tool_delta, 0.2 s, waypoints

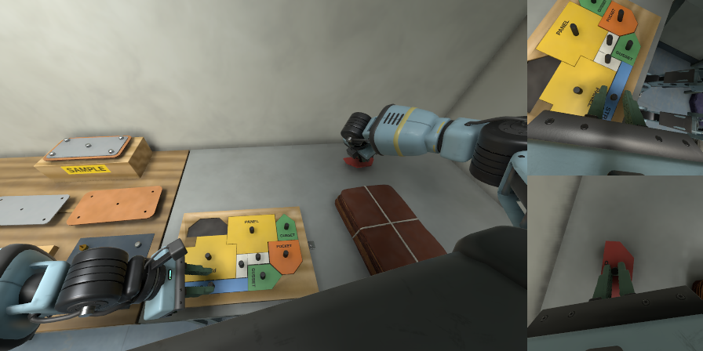R 388 488 536, 51 82 27, 46 0 -89, 12. L -131 476 103, 57 81 16, 28 0 -96, 29. Base. Head -14 48. Camera 542, 0 74 67, 100 0 0

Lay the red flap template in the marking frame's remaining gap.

R483498460512500483488 L513478462512500484506 E500500
